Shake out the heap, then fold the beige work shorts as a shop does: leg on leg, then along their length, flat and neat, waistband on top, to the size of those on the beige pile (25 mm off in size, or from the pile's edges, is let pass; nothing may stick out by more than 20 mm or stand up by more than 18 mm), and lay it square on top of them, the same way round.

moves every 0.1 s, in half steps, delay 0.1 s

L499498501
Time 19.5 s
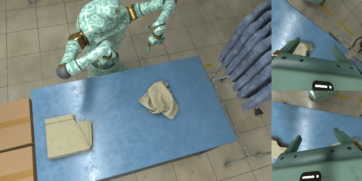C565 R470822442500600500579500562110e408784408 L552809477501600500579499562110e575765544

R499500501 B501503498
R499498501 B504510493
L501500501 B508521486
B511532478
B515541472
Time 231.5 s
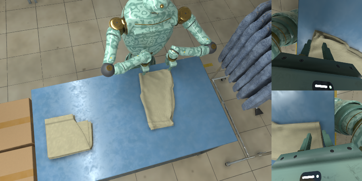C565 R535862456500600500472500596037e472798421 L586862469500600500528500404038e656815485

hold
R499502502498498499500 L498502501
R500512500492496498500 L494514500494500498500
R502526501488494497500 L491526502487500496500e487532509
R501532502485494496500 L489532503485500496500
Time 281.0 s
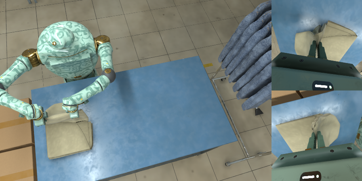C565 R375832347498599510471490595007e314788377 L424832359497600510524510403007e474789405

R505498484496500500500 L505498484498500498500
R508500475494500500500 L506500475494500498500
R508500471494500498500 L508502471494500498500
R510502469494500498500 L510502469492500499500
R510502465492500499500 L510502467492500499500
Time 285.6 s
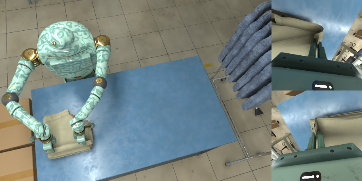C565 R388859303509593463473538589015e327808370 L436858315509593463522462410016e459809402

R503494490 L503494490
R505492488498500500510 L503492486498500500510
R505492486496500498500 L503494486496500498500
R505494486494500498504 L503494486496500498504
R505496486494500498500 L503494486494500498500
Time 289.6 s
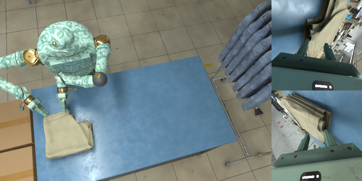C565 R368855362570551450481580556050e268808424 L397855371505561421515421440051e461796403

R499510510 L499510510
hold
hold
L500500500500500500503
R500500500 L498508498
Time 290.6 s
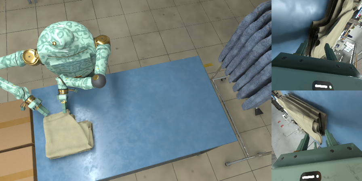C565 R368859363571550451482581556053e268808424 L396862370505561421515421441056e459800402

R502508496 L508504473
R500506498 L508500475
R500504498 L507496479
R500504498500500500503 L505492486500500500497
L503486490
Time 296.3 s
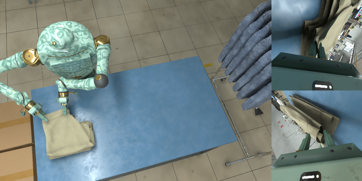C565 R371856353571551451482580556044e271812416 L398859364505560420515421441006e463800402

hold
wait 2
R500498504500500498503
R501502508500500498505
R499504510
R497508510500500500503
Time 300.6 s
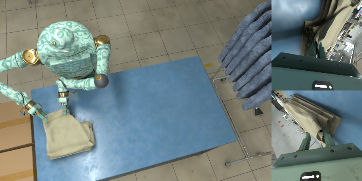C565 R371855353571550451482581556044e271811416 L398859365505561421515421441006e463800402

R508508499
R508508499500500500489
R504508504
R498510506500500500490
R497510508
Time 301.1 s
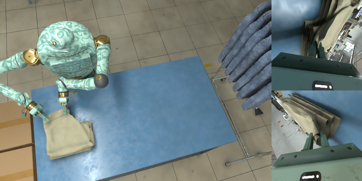C565 R373858353571550451482581556023e272813414 L398859365505561421515421441006e463800402

R497508508500500500493
R498506506500500500493
R498506506
hold
hold
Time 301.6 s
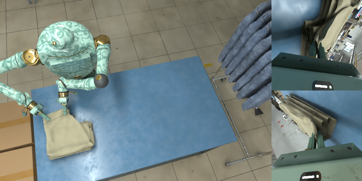C565 R372860354571550451482581557006e271813415 L398859365505561421515421441006e463800402

hold
R502488498 L500488498
R502476496 L502478494
R502468496500498502500 L503470492502500502500
R502468496 L503468492
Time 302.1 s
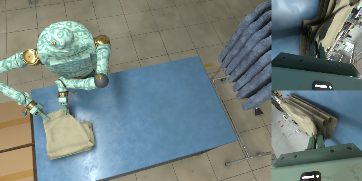C565 R372858354571550451482581556006e271812415 L398857364505561421515421441006e463799402

R504464494502498500500 L505464490502498500500
R504462494 L503462488
R501460492 L503460488
R503458492502498500500 L505460488502498502500
R503456490 L507458485
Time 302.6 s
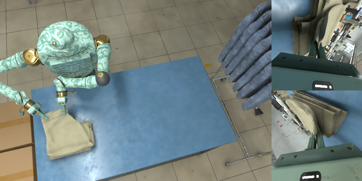C565 R373849352572551452481580557006e271811415 L399848361506562422515422439006e466794403

R503456488502498502500 L505456484
R503454486502500502500 L505452484502498500500
R505452486502500502500 L505450484504498500500
R505450484504500502500 L507450481504500502500
R505450480 L507450479504500502500
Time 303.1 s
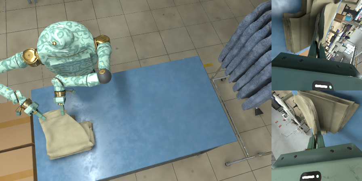C565 R374837349572553455479578559006e273810413 L401836356507564424517424437006e468788405

R506450477504500500500 L509450479504500502500
R506450477506500502500 L506448477504500502500
R508448475 L506448477504500502500
R508446475504500502500 L508448477504500502500
R506446477506502502500e524482466 L509446479504500502500
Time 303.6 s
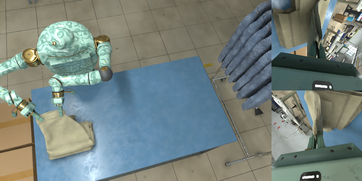C565 R375823343571556457478575562006e277809405 L402823350506568427518427434006e470784406

R506444477504502502500 L507442481504500502500
R505442482504500502500 L505442484506500502500
R505442484504500502500 L503442486
R505442484504500502500 L503442488504500502500
R505442486504500500500 L505442488504500502500
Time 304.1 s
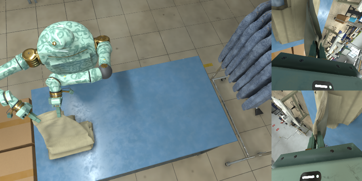C565 R377809338570559460477572566006e282804397 L404809345505571430519430431006e469779408

R503440488504500500500 L505440488
R503440488504502502500 L503440490502502500500
R503442490 L503442492504502502500
R503440492502500502500 L503442492504500502500
R502442494504500502500 L502442496
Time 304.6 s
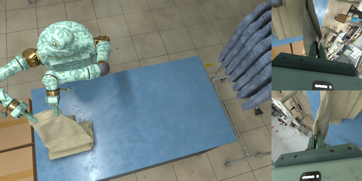C565 R378794334570561462477569569006e289798391 L405793341504574433520434428006e465773410

R500442496 L500442498502500500500
R500444500502500500500e518464493 L500442500504500502500
R500444502502500500500 L500444504
R498444506502502500500 L498446506502500500500
R498448506502502502500 L499450508502500500500
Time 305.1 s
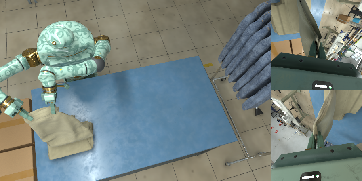C565 R378779333569563465476566571006e295790387 L405778341503576435520436426006e458767413

R499450508502500502500 L499450508502500500500
R499452510502500500500 L499452510
R497454510502500500500 L497456512502500500500
R497458510 L497458512
R497462514 L495460514
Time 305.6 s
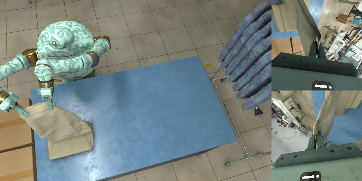C565 R378766335569564466476564572006e300782387 L405766343503578437520438424006e450761418

R495464518 L495464516
R495466520 L493468521
R495470518 L495470520
R495472518 L495472520
R495476518 L495476518
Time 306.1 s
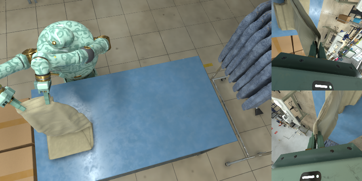C565 R377757339569564466476564573006e301777388 L404757347503578437521438424006e443757422

L497486512
R498494506
hold
hold
R500498502
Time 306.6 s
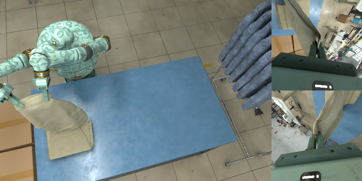C565 R376754341569564466476564573006e301775389 L403754349503578437521438424006e441756424

hold
hold
hold
hold
hold
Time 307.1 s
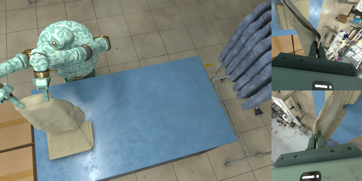C565 R376754341569564466476564573006e302775389 L403754349503578437521438424006e441756424

hold
hold
hold
hold
hold
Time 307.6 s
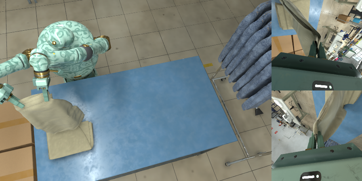C565 R376754341569564466476564573006e302775389 L403754349503578437521438424006e441756424

hold
hold
hold
hold
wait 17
R499500512 L499498512
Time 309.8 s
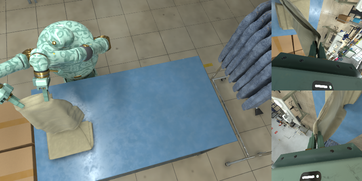C565 R376754341569564466476564573006e302775389 L403754349503578437521438424006e441756424

R499504520502498500500 L500502522500498500500
R501510518 L501508520
R503514508500498500500 L503514510500498500500
R502524498 L502522500
R503528492 L504528494
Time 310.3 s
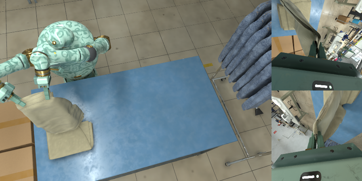C565 R376757344569564467475564572006e300777389 L403757352504578437522438425006e447756423

R505530488 L505530488
R507528483496500498500 L507528483498500500500
R508528477 L509526479496500498500
R508528475496498498500 L510526475494500498500
R510528473494498500500 L510528471494500498500
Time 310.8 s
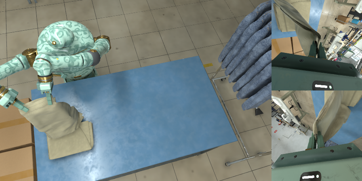C565 R378765339570563466475566571006e298782388 L405765347505576436521436426006e452760419

R508528471494500498500 L510528471494500498500
R508528471494502498500 L510528473494500498500
R508530473494500498500 L510528473494500498500
R510530475492500499500 L510530473494500498500
R510530473492500499500 L510530473494500498500
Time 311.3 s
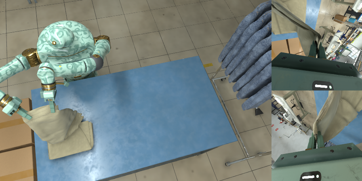C565 R380773331571560463476570567006e298787386 L407773339505573432520432429006e457766414

R510530473494500498500 L510528473492500499500
R510530475494500498500 L510530473492500499500
R508530477492500497500 L508530475492500499500
R506528477492500497500 L508528477494500496500
R507526479492500499500 L509528479494498496500
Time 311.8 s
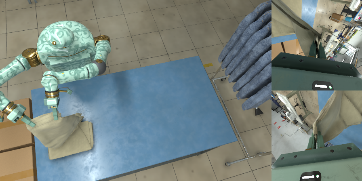C565 R383782324572556459478575563006e298793384 L410782332506568427519427434006e460772411

R509526479492500499500 L507526479492500499500
R509528481494500498500 L507526481492500499500
R507526481494500498500 L507524481494500498500
R505522484494500498500 L505524484494500498500
R503520488494500498500 L505522486494500498500
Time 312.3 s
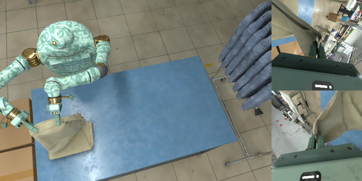C565 R385789318572553456478578558006e298798383 L411789326508564423518423438006e463777408

R503518490494500498500 L505518490494500498500
R503516490 L503514492
R502508494 L502508496
R500502500498500500500
L500498502498500500500
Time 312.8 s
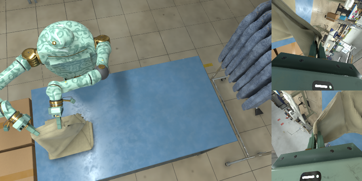C565 R386793315573551454479580556006e298801383 L412793323508561421517421441006e464781407

hold
hold
hold
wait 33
R499486510502500500500 L499486508502500500500
R495474518506500500500e500494500 L495474518506500502500e493476509
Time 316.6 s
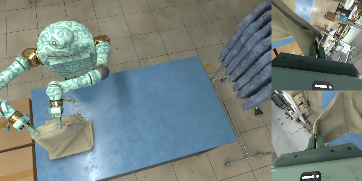C565 R385793315573551454479581555006e298801383 L412793323508561421517421441006e464781407

R492462527508500501500e498472504 L494464527508500501500
R492458531508500503500 L492458531508500503500
R490456533508500503500 L491456537508500503500
R491456537510500503500 L489456541510500503500
R491456541510500503500 L489456541510500501500
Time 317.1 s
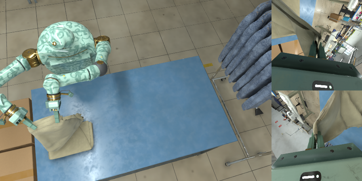C565 R383784322572555458478576561006e298795384 L411783331507567426519426435006e462774410

R491458543510500503500 L491458541510500503500
R493462543510500503500 L493462543510500503500
R495466540510500503500 L493466541510500503500
R495472536510500503500 L493472537510500501500
R494478530508500501500 L494476530508500501500
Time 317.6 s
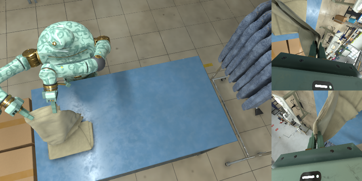C565 R381774333570561463476569568006e298788386 L408774341505574433521433429006e459767414

R497486518 L497486518
hold
hold
hold
hold
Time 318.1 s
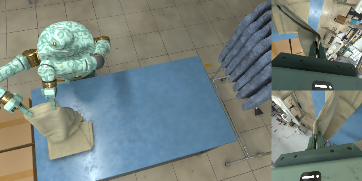C565 R381772336570563465475567570006e298786386 L408772344505576435522436427006e458764415

R498496502 L500494504
R498484504e502490502 L498484506e498488504
R498468506e504476504 L498468506e495476508
R499452508498500500500e507460508 L499452508498500500500e489464511
R498444506e511454507 L501444508e483462513
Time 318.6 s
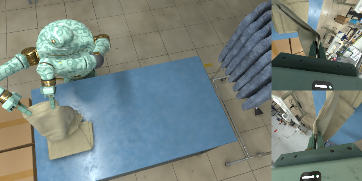C565 R380767337570562465475567570006e299783387 L407767344505576435522435427006e457761416

R500446502e512456505 L500446502e481464513
R500454500e510458505 L500452500e483464511
R500454502e507456508 L500454502e485462511
R500456502e505458510 L500456502e487466511
R500460502e507460508 L500460502e485468509
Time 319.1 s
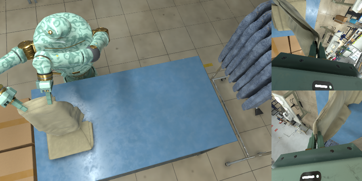C565 R380754337570562465475567570006e301771389 L407753345505575434522435427006e453751420

R502464500e506464506 L502464500e486472507
R502468498e506466506 L502466498e488474507
R500468498e506466506 L502468498500500500500e486476505
R500474500e502470506 L500474500e490480503
R500488500e502482502 L500488500e496492496
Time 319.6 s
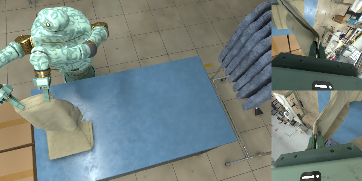C565 R381745336570562465475567570006e303762390 L408745344505575435522435427006e449744422

R502498498 L502496498500500500500e500498496
Le500502498
R500496502502500500500
hold
hold
